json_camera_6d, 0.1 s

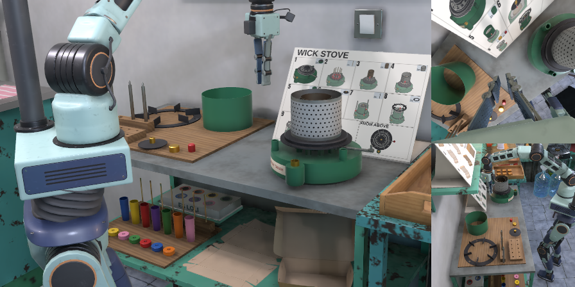R 137 -191 1638, 5 95 31, 43 26 -87, 18. Base. Camera 1408, -5 -95 -31
{"arm": {"position": [0.137, -0.191, 1.638], "rotation": [0.904, -0.172, 0.391, 0.425, 0.265, -0.866], "gripper": 0.018}, "base": [0.000, 0.000, 0.000]}

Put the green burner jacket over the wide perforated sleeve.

{"arm": {"position": [0.112, -0.189, 1.684], "rotation": [0.921, -0.164, 0.353, 0.386, 0.273, -0.881], "gripper": 0.018}, "base": [0.000, 0.000, 0.000]}
